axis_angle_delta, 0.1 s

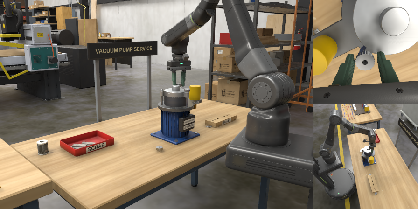R 539 -245 251, 0 0 -100, 60 80 0, 37. Base. Camera -97 1036 514, 50 -83 -25, -86 -51 0

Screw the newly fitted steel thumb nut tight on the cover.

position: 0.0 0.0 0.0; rotation: 0.00 0.02 -1.00 4.8; gripper: 2.0
base: 0.0 0.0 0.0
